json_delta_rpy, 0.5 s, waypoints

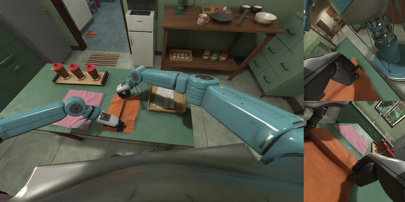R 503 123 800, 0 0 -100, 20 98 0, 0, tips 17 46 121, 22 58 125, 5 59 123. L 313 172 801, 0 0 -100, 20 98 0, 0, tips 16 -45 121, 20 -58 125, 4 -60 124. Base. Camera 135 -7 1348, 51 -5 -86, -10 -100 0

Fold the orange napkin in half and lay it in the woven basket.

{"right": {"position": {"x": 0.2, "y": 0.2, "z": 25.0}, "thumb": {"thumb_x": 1.1, "thumb_y": 15.5, "thumb_z": -7.3}, "index": {"index_x": -2.1, "index_y": -15.8, "index_z": -5.9}, "middle": {"middle_x": -0.1, "middle_y": -4.0, "middle_z": -0.8}}, "left": {"position": {"x": 0.2, "y": -0.5, "z": 24.3}, "thumb": {"thumb_x": 2.3, "thumb_y": -15.9, "thumb_z": -7.1}, "index": {"index_x": -0.2, "index_y": 16.5, "index_z": -6.7}, "middle": {"middle_x": 0.5, "middle_y": 6.3, "middle_z": -1.9}}, "base": {"forward": 0.1, "left": 0.1, "turn_left": 0.0}}
